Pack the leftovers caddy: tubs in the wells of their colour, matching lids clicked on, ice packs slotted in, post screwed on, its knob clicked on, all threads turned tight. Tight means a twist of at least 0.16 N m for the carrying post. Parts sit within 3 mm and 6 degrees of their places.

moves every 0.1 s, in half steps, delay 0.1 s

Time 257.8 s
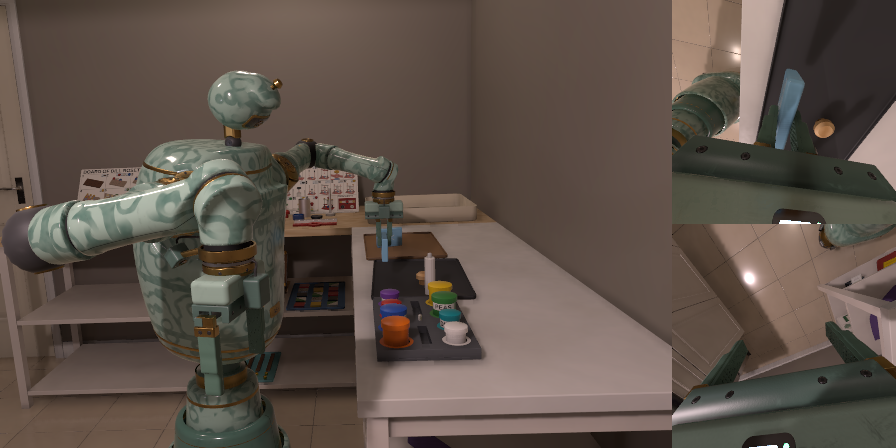C511 R465582415500600500527500596110e397540436 L532599653500600500600500495017e481537700

L509496387500500500500
L509496387e595584446
L508494390e594564431
L508494390500500497500
L507496388
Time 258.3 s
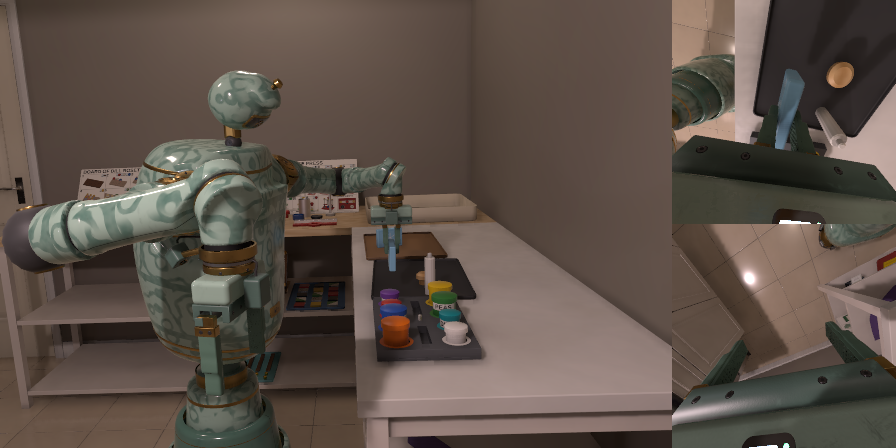C511 R465582415500600500527500596110e397540436 L535598623500600500600500495017e506558684

L507494388
L507494388
L507494391
L507496391
L507496388e546506395
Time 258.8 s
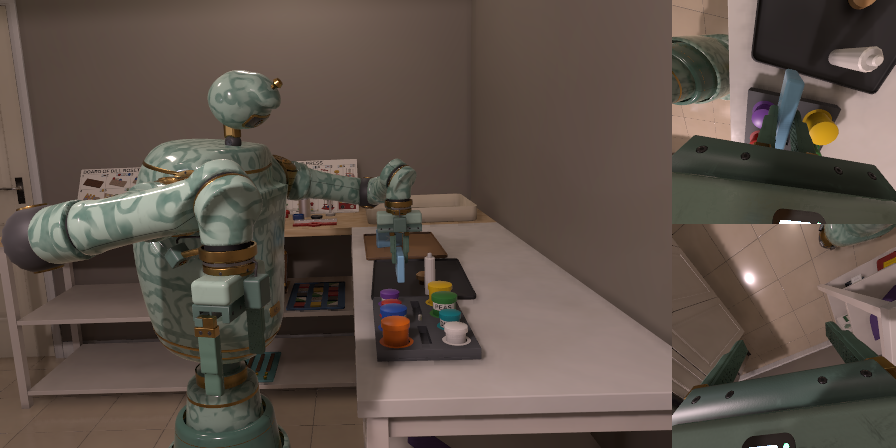C511 R465582414500600500527500596110e397540436 L537597593500600501600500495017e526560658

L507494388e538506394
L507494391e528500395
L507496391e519498394
L508496390e511500393
L508500390e502502392
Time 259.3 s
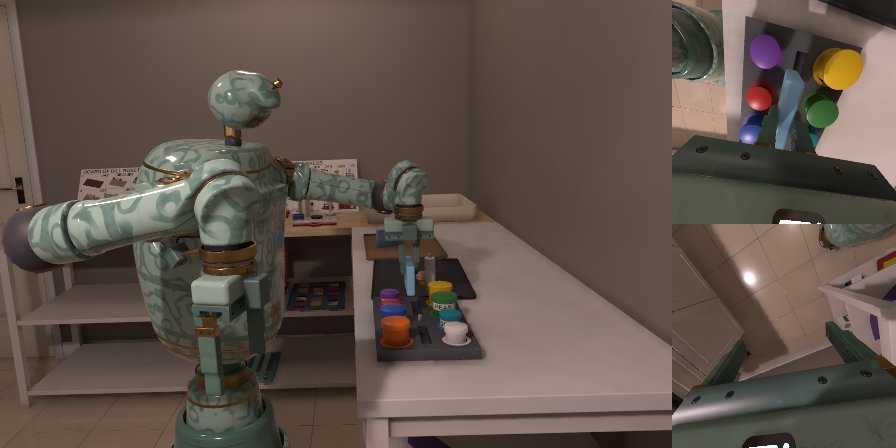C511 R465582415500600500527500596110e397540436 L539596563500600501600500495017e533560628

L508504390e492506393
L508518396e481516397
L507532407e473526406
L505542437
L503546469
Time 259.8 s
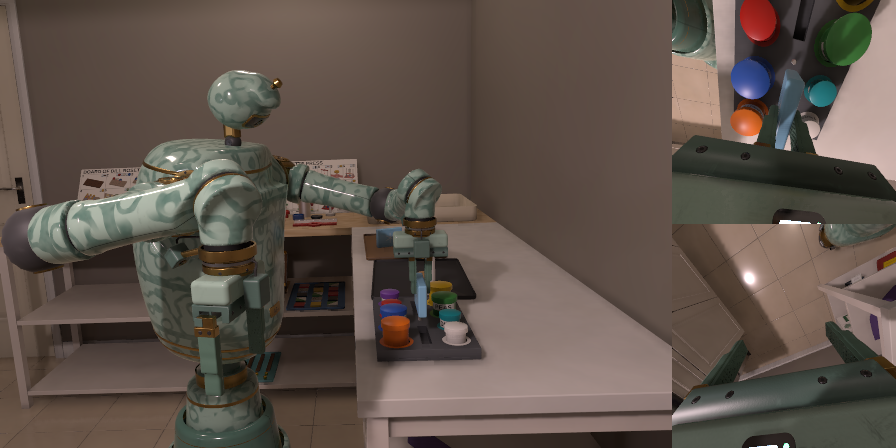C511 R465582414500600500527500596110e397540436 L541600535499600501600501495017e528564602

L502532493
L501514502
L500504503
L500502500500498500500
L501500502
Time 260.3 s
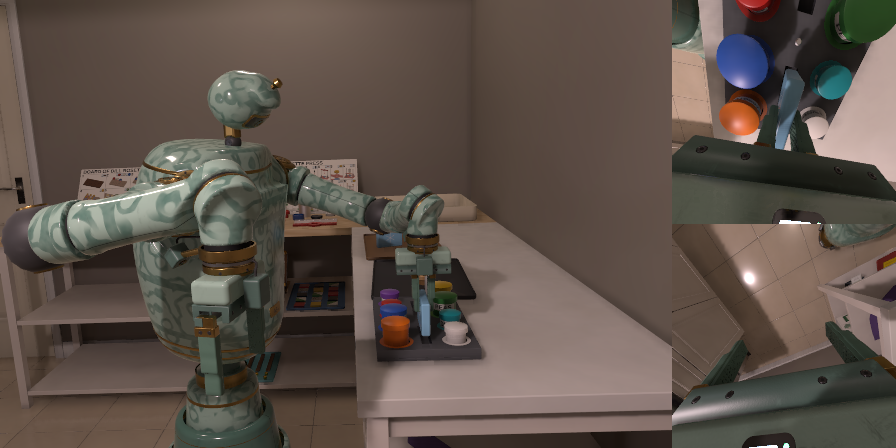C511 R465582414500600500527500596110e397540436 L541606533500600500600500495017e526567602

hold
hold
hold
L498498501
L497498503
hold
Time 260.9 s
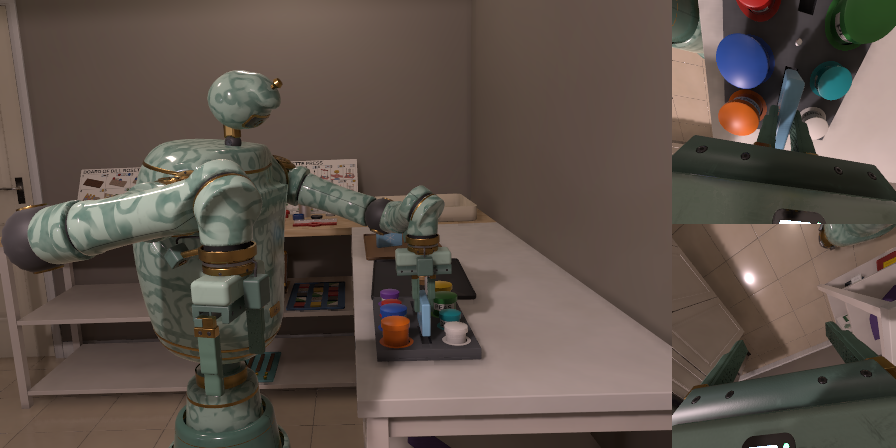C511 R465582414500600500527500596110e397540436 L541606533500600500600500496017e527567602

hold
hold
L500510500
L500520500
L500524500
L500524500
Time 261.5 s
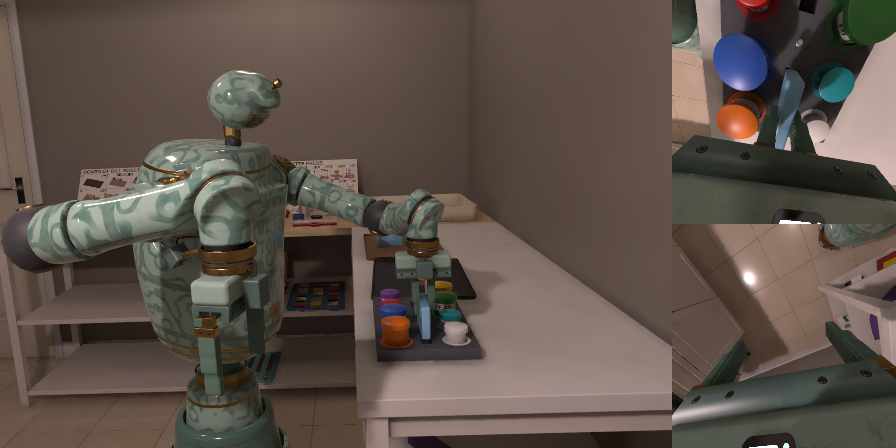C511 R465582414500600500527500596110e397540436 L541609533500600500600500496017e526569602

L498524501
L498520501
L498512501
hold
hold
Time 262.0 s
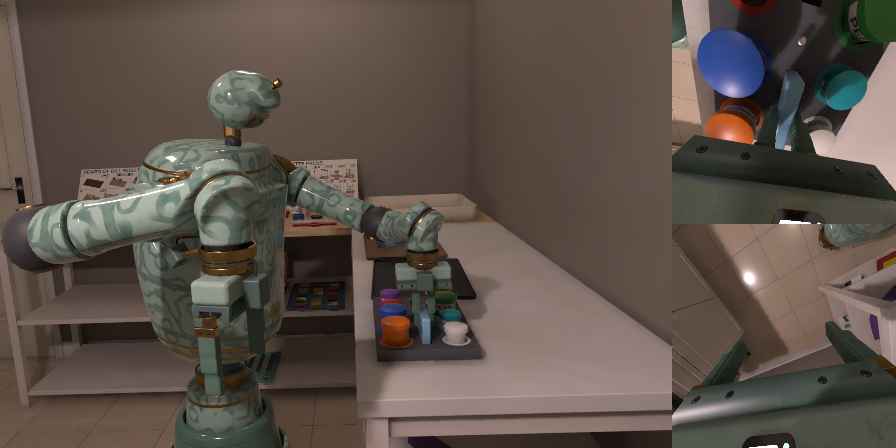C511 R465582414500600500527500596110e397540436 L542614533500600500600500496017e525572602

L500502500500500500511
hold
hold
hold
L498486501
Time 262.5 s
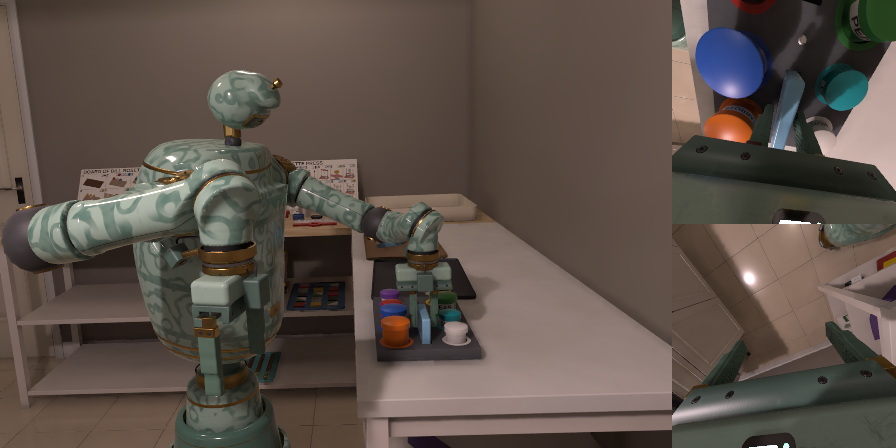C511 R465582414500600500527500596110e397540436 L542615533500600500600500496028e524573602

L498462501
L504446515
L513442538e522468531
L522450565500500500540e524474555
L528468585501500502540e524484576
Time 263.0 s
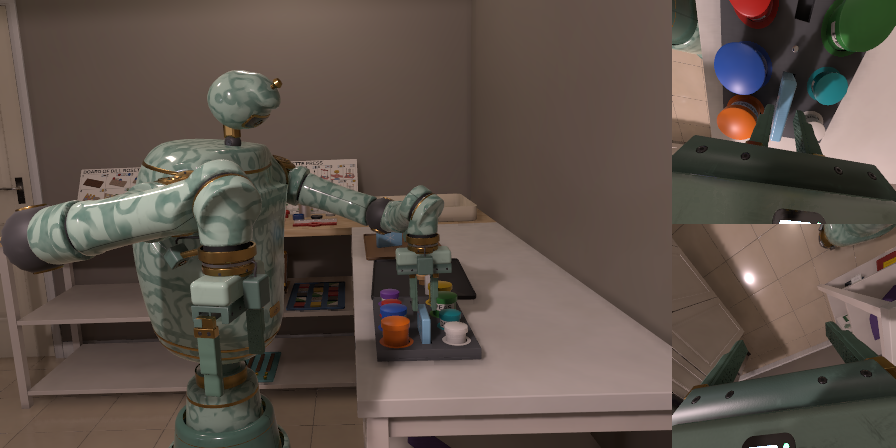C511 R465582414500600500527500596110e397540436 L543603538501600499600499496029e529565609

L533482597501500502530e517492587
L532488600e511496589
L532492600e502496588
L534494602e497498585
L532496600e492500582
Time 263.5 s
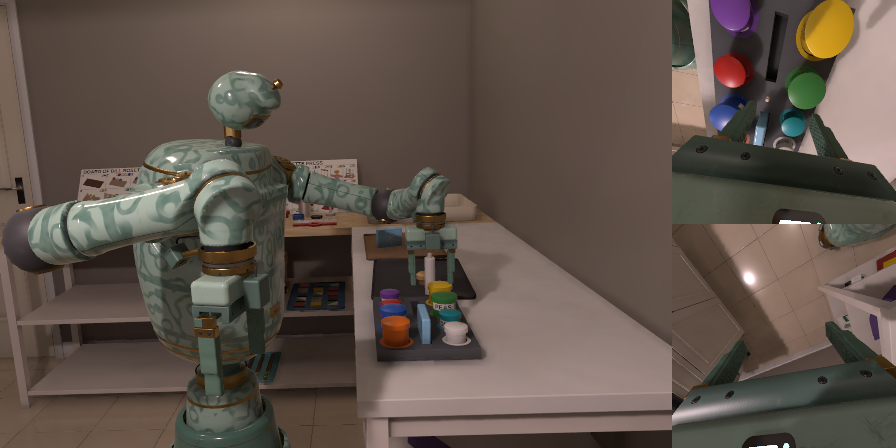C511 R465582414500600500527500596110e397540436 L552599564501600499600499496073e531564633

L531502598e488506577
L527510581e484510559
L517520553e485516535
L509522526
L503514510
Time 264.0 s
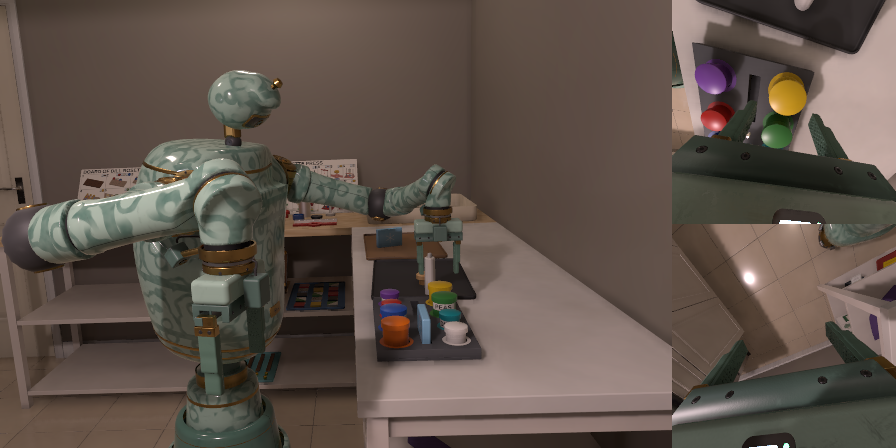C511 R465582415500600500527500596110e397540436 L559602584500600500600500496073e528568646

hold
L498500501
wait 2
L500500500
hold
L500502500
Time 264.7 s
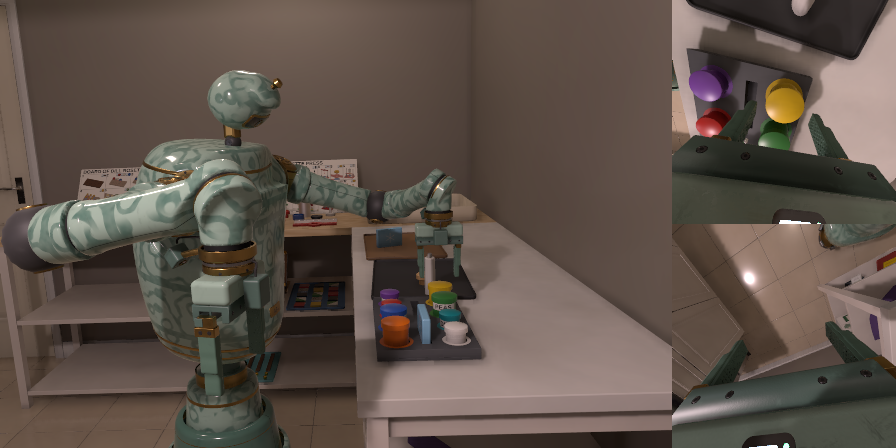C511 R465582414500600500527500596110e397540436 L559603585500600500600500496073e527568646

L499518498
L500534497
L502534499
L503526500
L500514500
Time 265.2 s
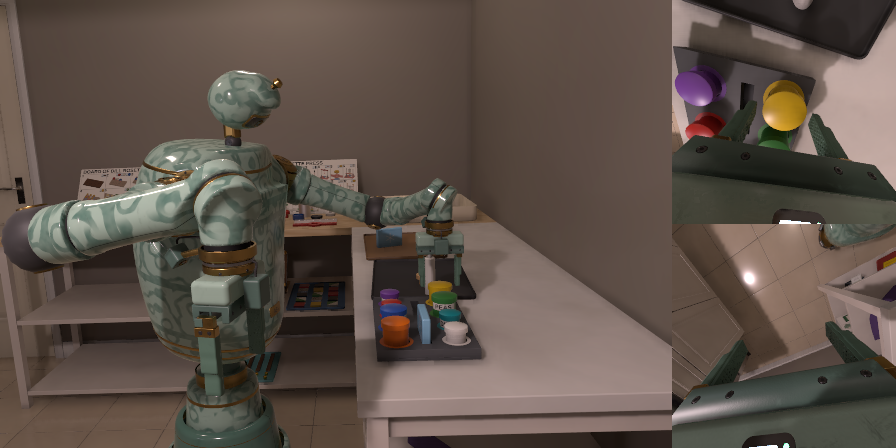C511 R465582414500600500527500596110e397540436 L560610584500600500600500496073e526573645

hold
hold
L498500501500500500460
L498500501500500500460
L500500500500500500460
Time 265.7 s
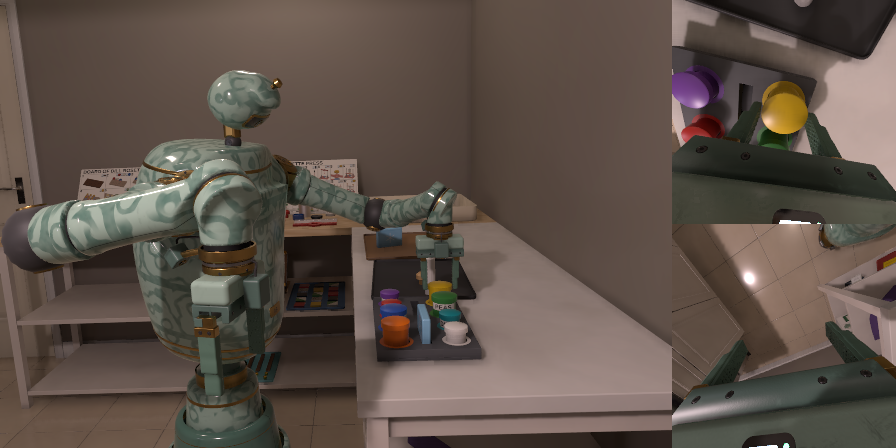C511 R465582414500600500527500596110e397540436 L559611584500600500600500496058e525573646

L500500500500500500490
L498498501500500500490
L498496501500500500490
L500494500
L500490500
L500490500
hold
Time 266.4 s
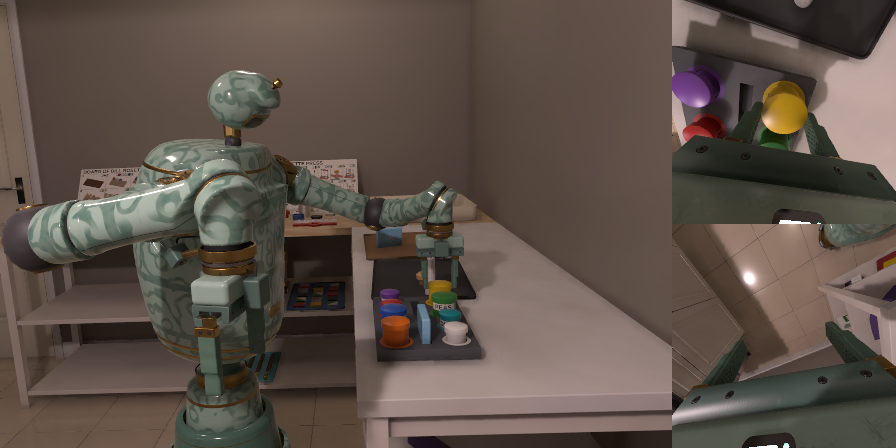C511 R465582414500600500527500596110e397540436 L559610584500600500600500496058e526572646

hold
hold
L498504501
L498508501
L500506500
L500502500
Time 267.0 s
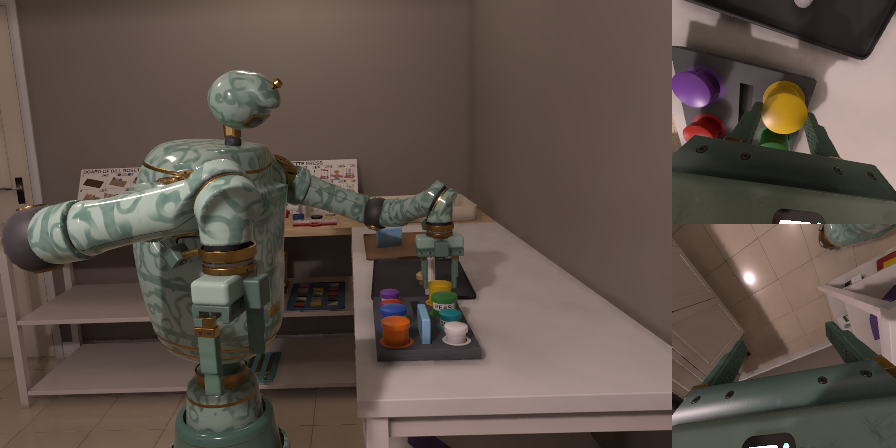C511 R465582414500600500527500596110e397540436 L559611584500600500600500496058e526573646

hold
hold
L498500501500500500512
hold
hold
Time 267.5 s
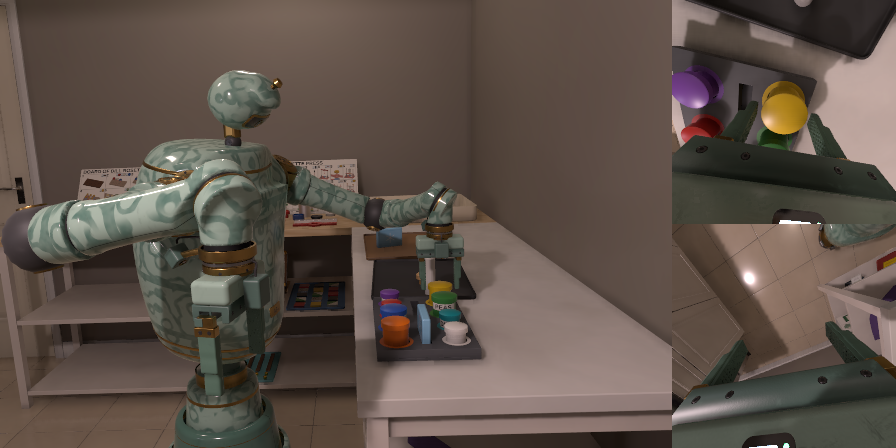C511 R465582414500600500527500596110e397540436 L559611584500600500600500496070e526573646

hold
L500486500
L500460503
L497436515e513458516
L492420538e509446536
L489430566e497448559
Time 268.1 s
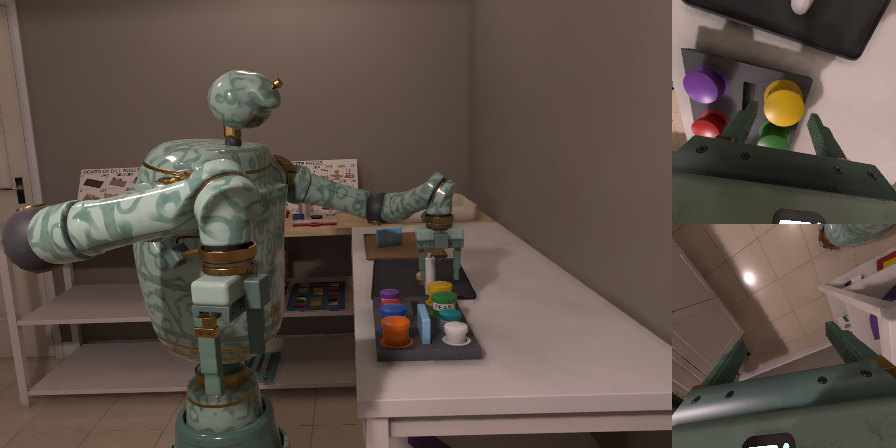C511 R465582414500600500527500596110e397540436 L559601586500600500600500496070e528565650

L484454591e478462580
L479478605e462480590
L479492610e451490592
L480498612e443492588
L480500612e438490582
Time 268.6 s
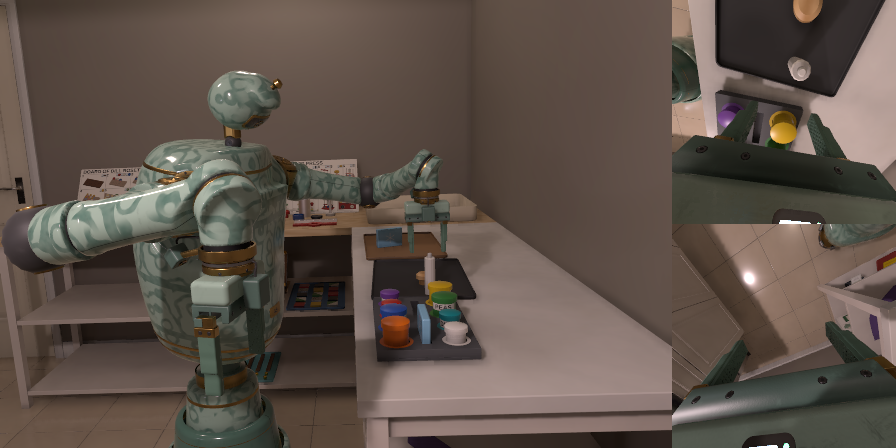C511 R465582415500600500527500596110e397540436 L555592612501600500600499496070e517559673

L480500612e432486578
L479498610e429480571
L480498612500498503500
L480500612
L479500610
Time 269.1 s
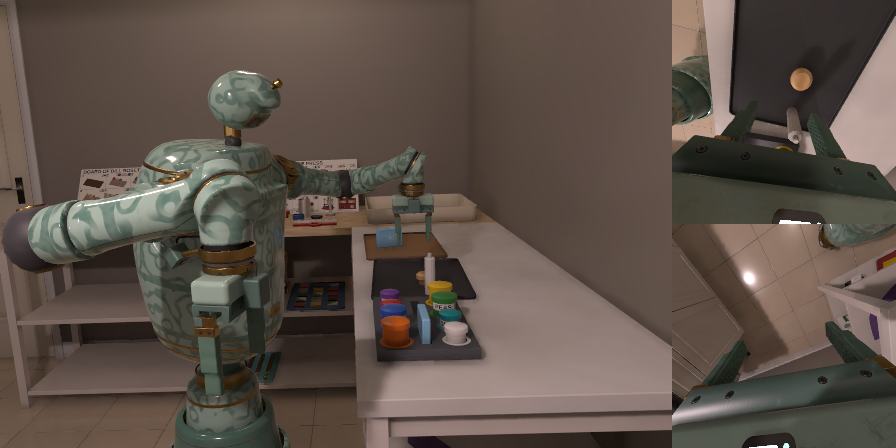C511 R465582415500600500527500596110e397540436 L549592642500600499600500497070e497553693

L479498610
L479496610
L479498610
L480498612e438428512
L482498610e448450506
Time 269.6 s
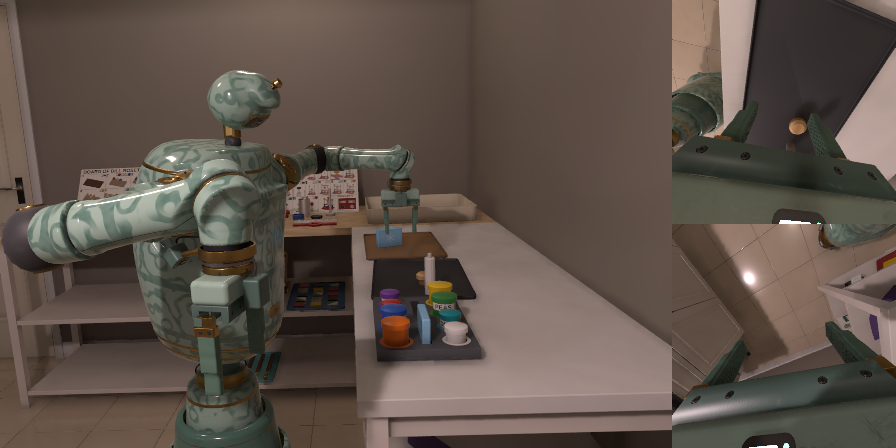C511 R465582414500600500527500596110e397540436 L544592671500600500600500497070e476530701

L480498609e454464504
L478498609
L479496607
L480498609
L480498609
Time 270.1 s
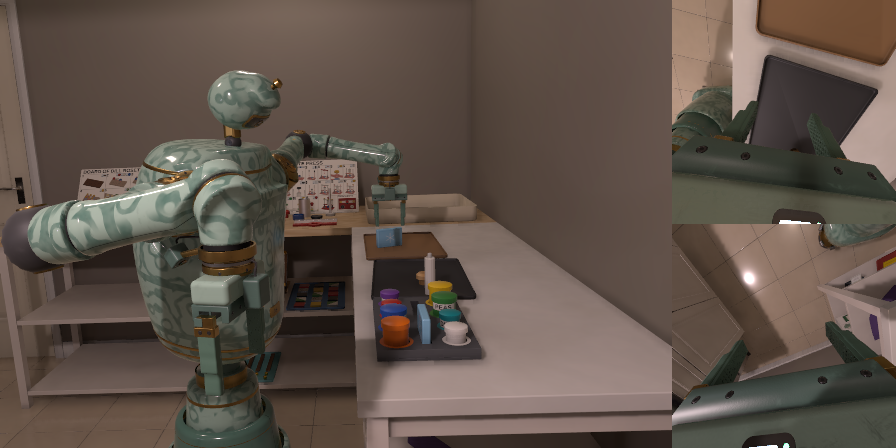C511 R465582415500600500527500596110e397540436 L539591701500600499600500497070e467524702

L480498609
L482498608
L482500608
L482500608
L482498608
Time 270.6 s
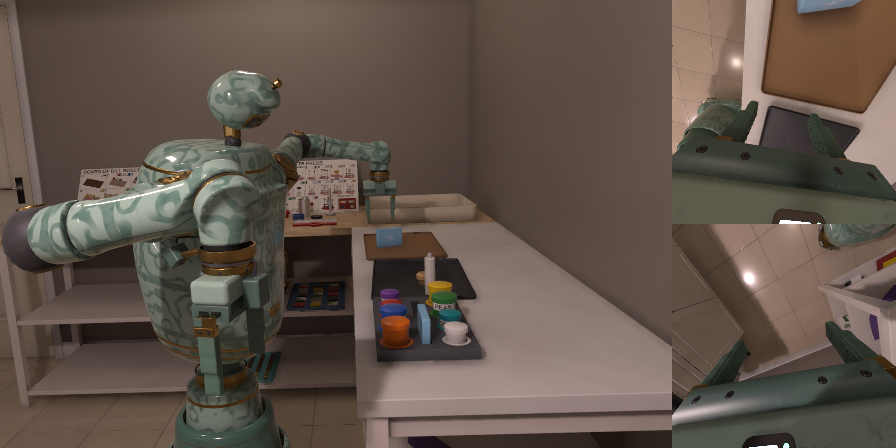C511 R465582415500600500527500596110e397540436 L533591731500600499600500497070e468527702

L485498592
L488500571
L494500543
L498500517
hold
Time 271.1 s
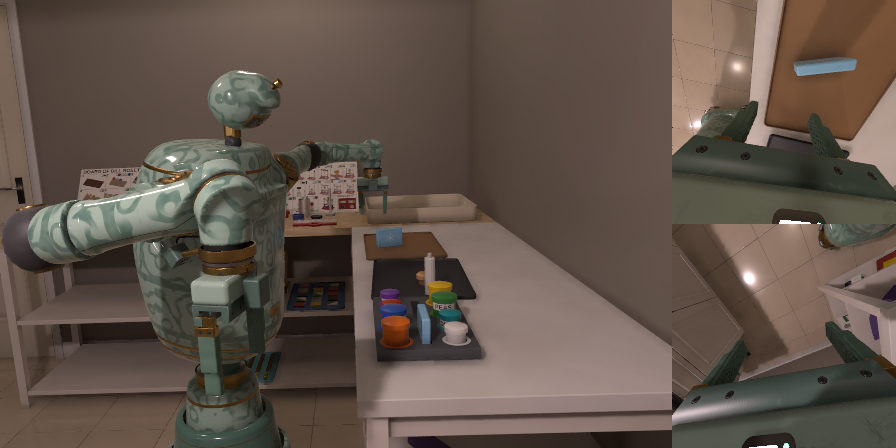C511 R465582415500600500527500596110e397540436 L530590750501600499600499497070e476534702

hold
hold
hold
L502502499
hold
L502500499
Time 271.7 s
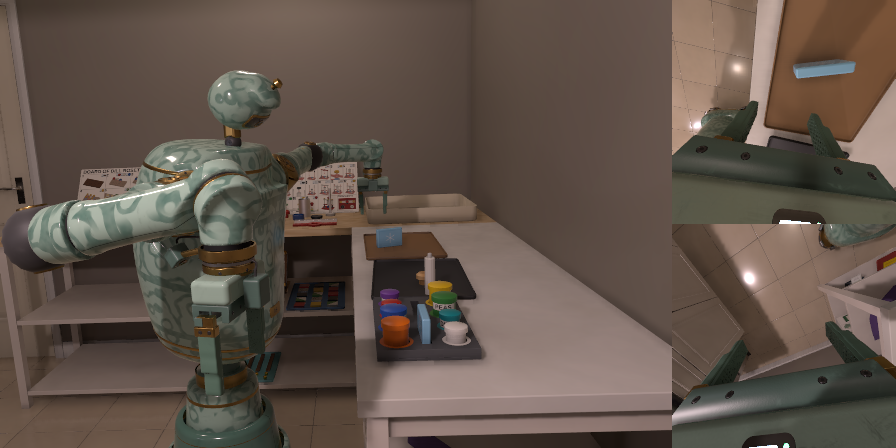C511 R465582415500600500527500596110e397540436 L530591750500600500600500497070e476534702

hold
hold
hold
B498505497
B495515491
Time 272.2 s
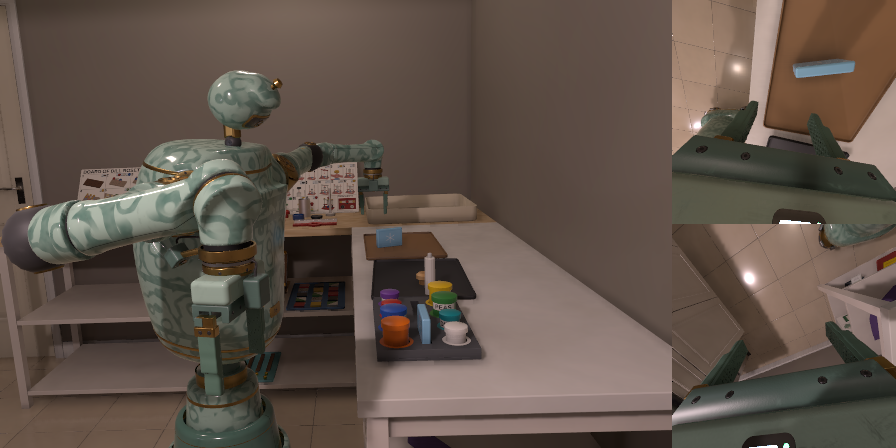C511 R464582415500600500527500596110e396540437 L531590750500600500600500496070e477534702

B492524486
B489531483
B488535481
B489534481
B490530483
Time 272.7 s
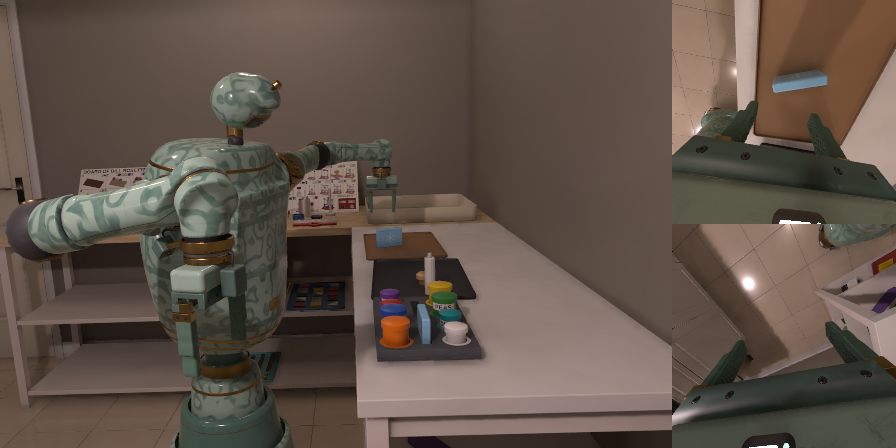C511 R454581430500600500533500594110e387540456 L541591760500600500600500490070e484534716

B492523487
B495513492
hold
hold
hold
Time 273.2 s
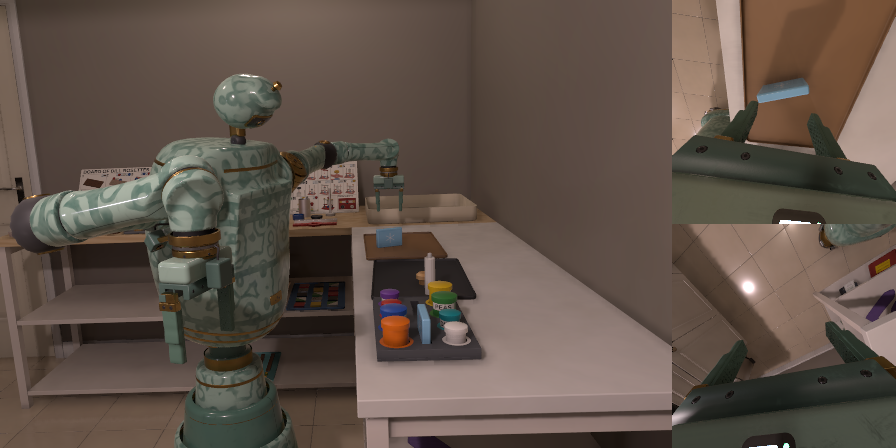C511 R450582436500600500536500593110e384540464 L546590763500600500599500488070e488534721

hold
hold
hold
hold
L500500500500492500464
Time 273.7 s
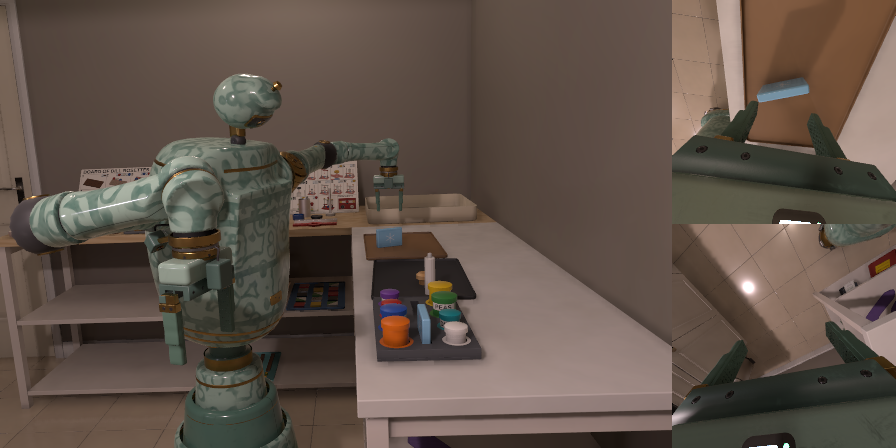C511 R450582436500600500536500593110e384540464 L546591764500600500599500488070e488534721

L498504501500482500500
L498506501500474500500
L498504501500468500500
L498504501500466500500
L498506501500466500500
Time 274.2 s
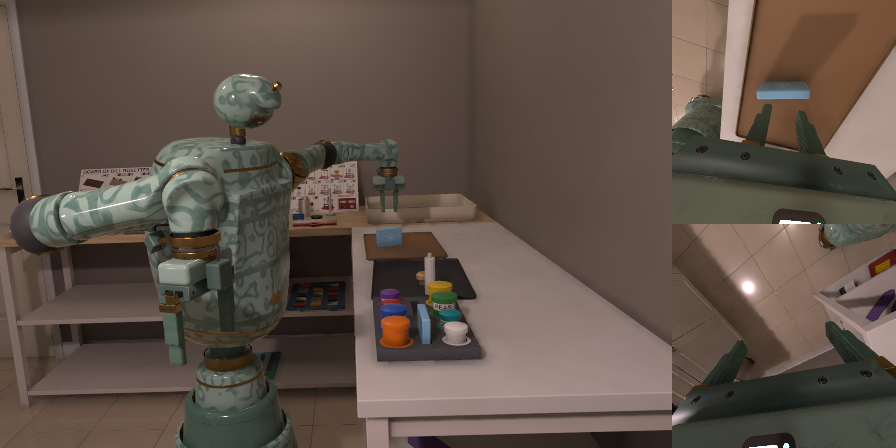C511 R450582436500600500536500593110e384540464 L546592764500600500599500512034e488534721

L498506501500464500500
L500506500500464500500
L500506500500464500500
L500506500500464500500
L497506500500464500500
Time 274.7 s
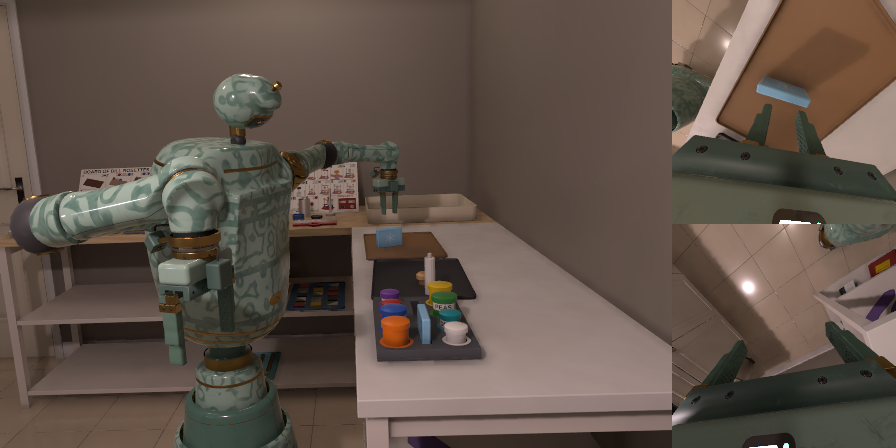C511 R450582436500600500536500593110e384540464 L546594764500600500589500545034e488534720

L497506500500466500500
L498506501500466500500
L498506501500464500500
L500506500500464500500
L498506501500466500500
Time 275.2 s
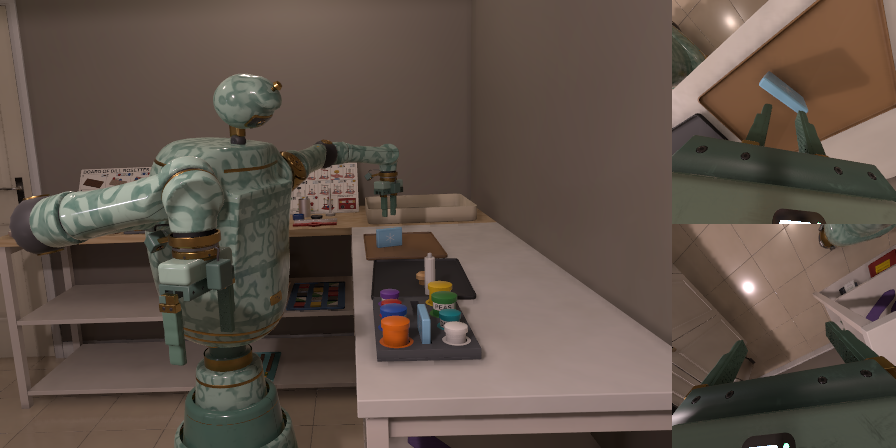C511 R450582436500600500536500593110e384540464 L545596764500600500569500572034e488534720

L498506501500466500500
L500506500501464502500
L500506500501464502500
L500506500500466500500
L497506500500466500500
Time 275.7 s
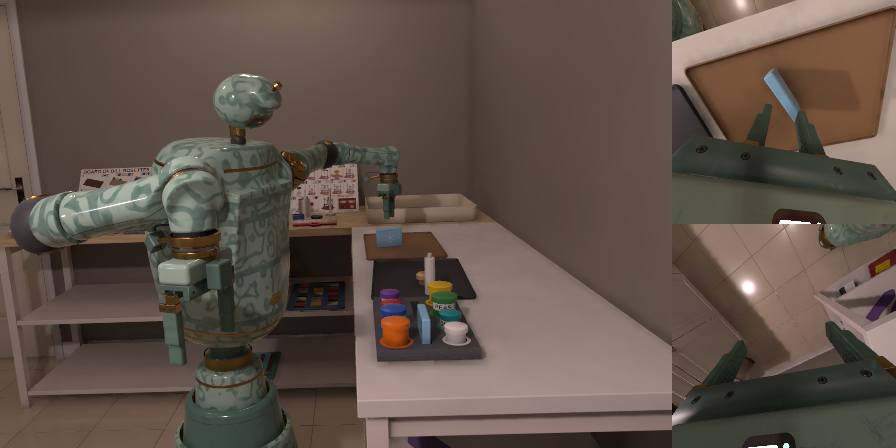C511 R450582436500600500536500593110e384540464 L545598764500600500542500591034e489534720

L497506500500464500500
L500506500500464500500
L500506500500464500500
L500506500500466500500
L498506501500466500500
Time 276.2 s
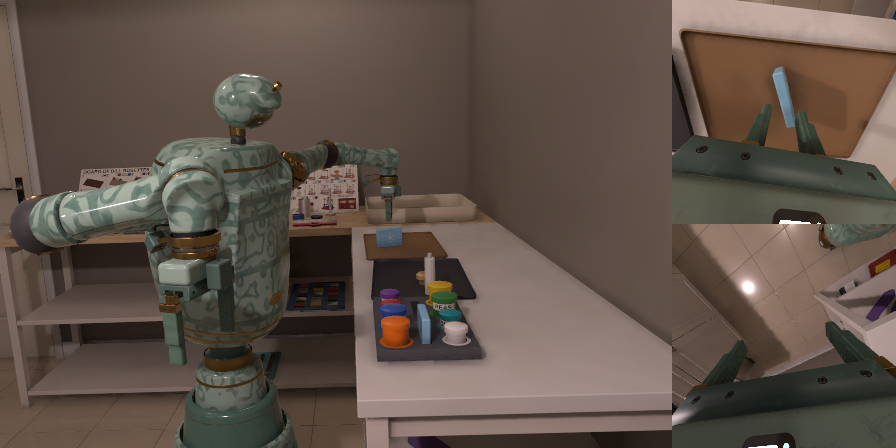C511 R450582436500600500536500593110e384540464 L545599764500600500510500600034e489534720

L500506500500464500500
L500506500500464500500
L500506500500468500500
L499506498500470500500
L499510498500476500500
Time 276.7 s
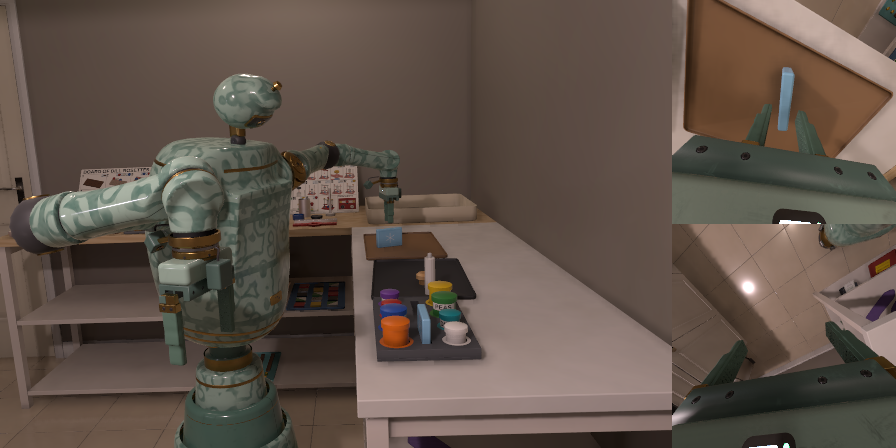C511 R450582436500600500536500593110e384540464 L545601764500600500478500598034e490534720

L498512501502484499500
L498510501500492500500
L500504500
L500502500
hold
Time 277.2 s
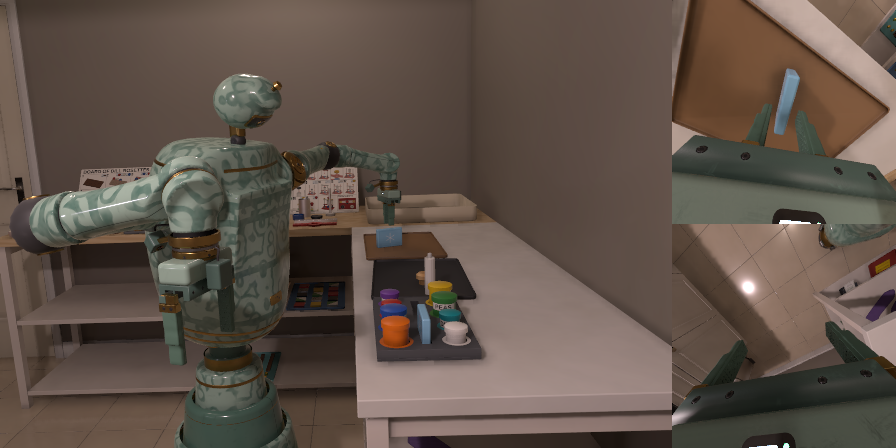C511 R450582436500600500536500593110e384540464 L545604764500600500470500595034e490535720

hold
L500500500
hold
hold
L498498501
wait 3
L501516504
L502532506
L503542503
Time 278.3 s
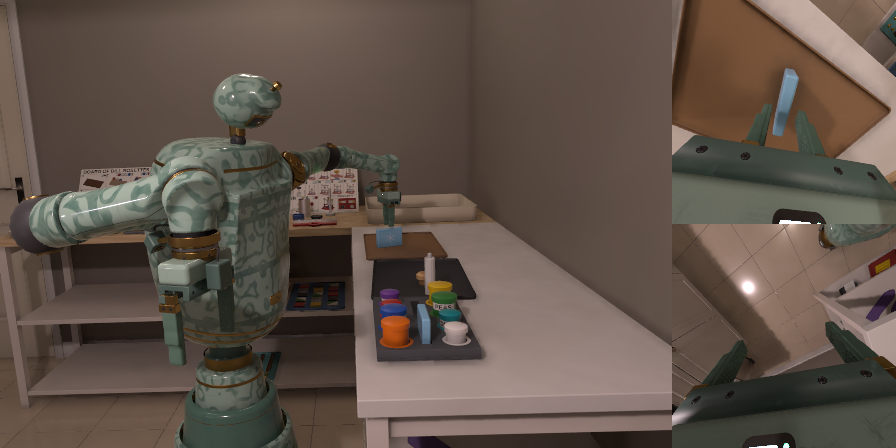C511 R450582436500600500536500593110e384540464 L545607765500600500470500595034e492538719

L501542502
L500532500
L498520501502500499500
L500510500
hold
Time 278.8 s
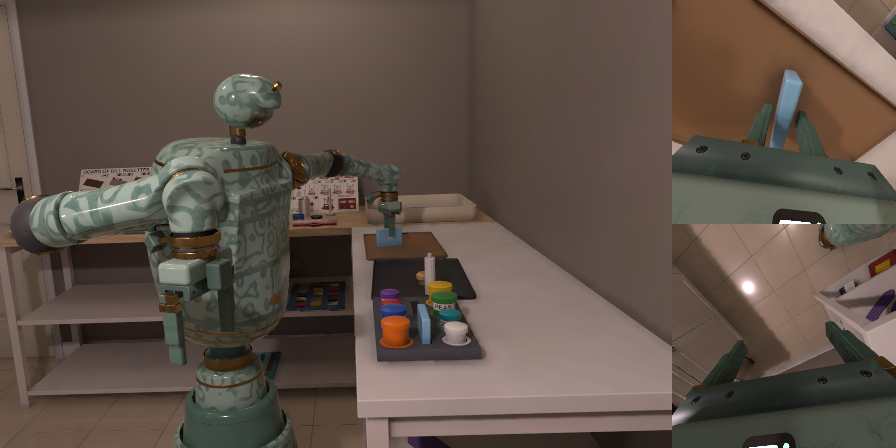C511 R450582436500600500536500593110e384540464 L546615765500600500470500595034e493541719

hold
L498500501500500500466
hold
hold
hold
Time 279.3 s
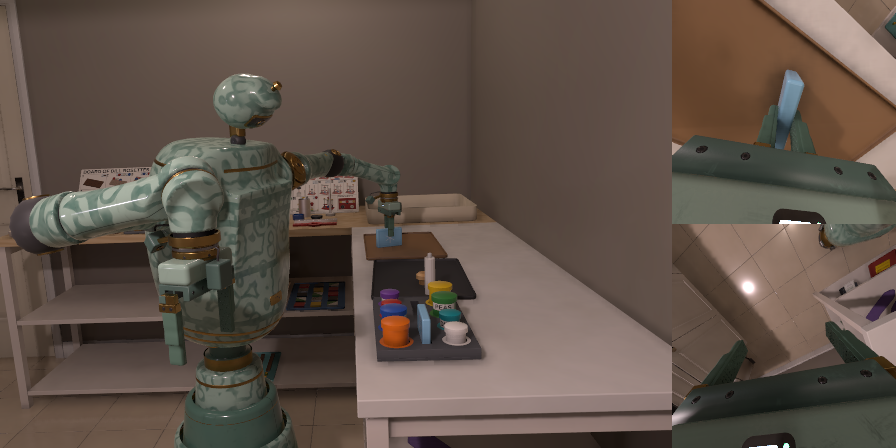C511 R450582436500600500536500593110e384540464 L546615765500600500470500595017e493541719

L500496500
L500480500
L500464500
L499456498
L499456498
L500472500
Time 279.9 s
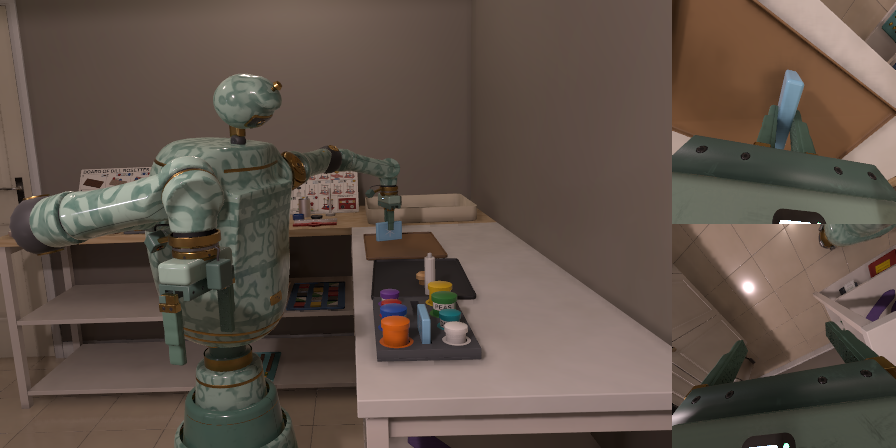C511 R450582436500600500536500593110e384540464 L546606765500600501470500595017e491537719

hold
hold
hold
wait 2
Le497508503
hold
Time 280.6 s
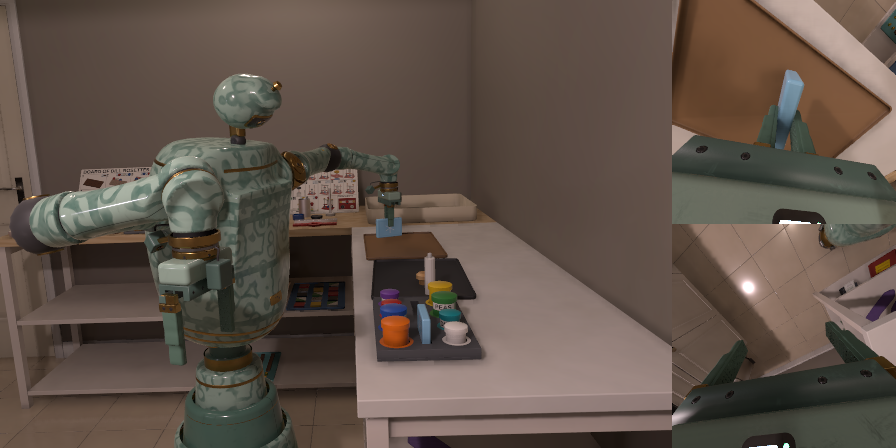C511 R450582436500600500536500593110e384540464 L546605765500600500470500595017e491538720

Le494508502
hold
L502496499e497510503
Le497512503
hold
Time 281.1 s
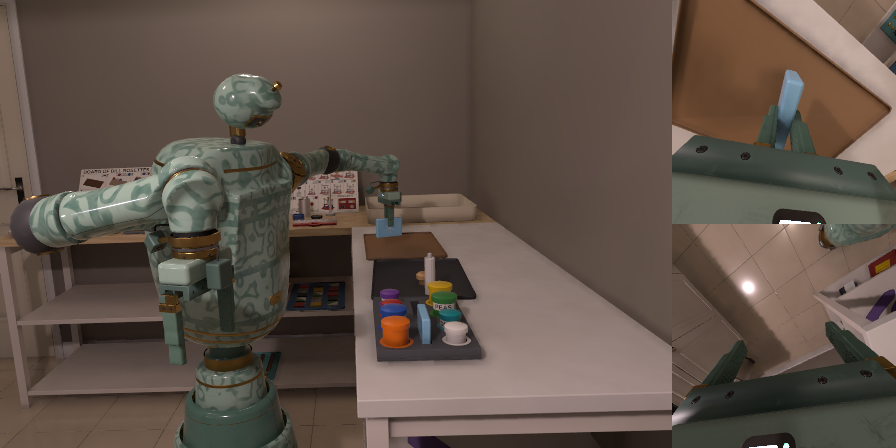C511 R450582436500600500536500593110e384541464 L546605765500600500470500595017e490540720

hold
hold
Le496506501
L500492490500502500500
L500482472500508500500e469496512
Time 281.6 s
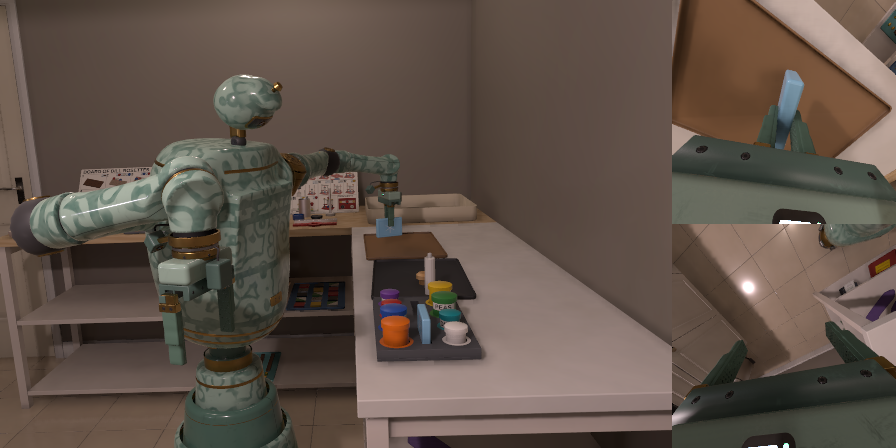C511 R450582436500600500536500593110e384541464 L546605765500600500470500595017e489540720

L498474447500516500500e447504517
L498474419497524500500e443500516
L497478402498528501500e450492512
L497480394498528501500e461492509
L498482393498528501500e471496506
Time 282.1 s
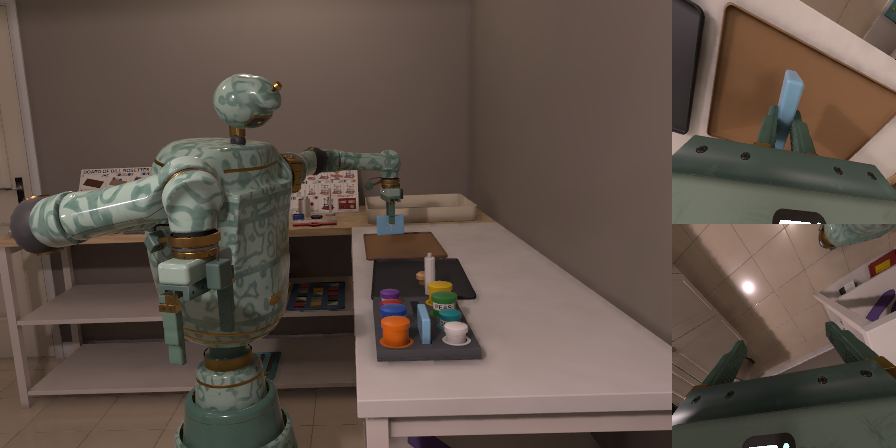C511 R450582436500600500536500593110e384540464 L545599746500600501489499599017e475539724

L498484393498528501500
L498484393498528501500
L498484390496530501500
L500484392497530503500
L498484393498528501500
